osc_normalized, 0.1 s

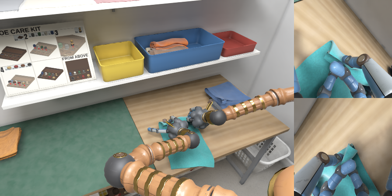R 801 -55 41, 72 3 -69, -69 2 -72, 3, tips 0 -9 178, 139 0 161, 0 13 177, 22 0 138. L 792 90 48, 87 -7 -50, 50 -1 87, 2, tips 0 9 178, 140 0 161, 0 -12 176, 23 0 138. Base. Camera 85 512 920, 72 -27 -64, -35 -94 1

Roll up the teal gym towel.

[-0.018, -0.004, -0.008, 0.000, 0.000, 0.000, 1.00, 0.000, 0.000, 0.000, 0.000, 0.000, 0.000, 0.000, 0.000, 0.000, 0.000, 0.000, 0.000, -0.030, 0.004, -0.002, 0.000, 0.000, 0.000, 1.00, 0.000, 0.000, 0.000, 0.000, 0.000, 0.000, 0.000, 0.000, 0.000, 0.000, 0.000, 0.000, 0.000, 0.000, 0.000]
